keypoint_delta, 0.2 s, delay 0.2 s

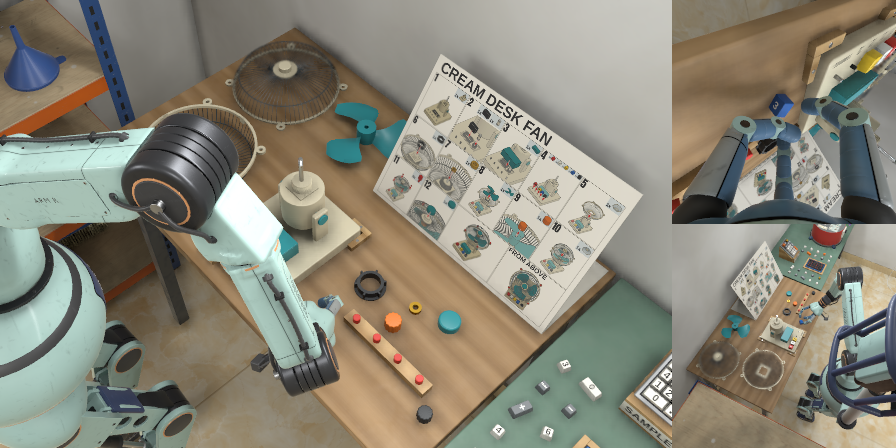R -47 1133 621, -3 71 71, -4 -71 71, 31, tips 0 11 124, 26 16 146, -25 14 146. Base. Camera 1168, 0 81 58, 100 0 0

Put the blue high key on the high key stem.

R500521500500504495500495504t500510490i500500500m500500500 B500500500
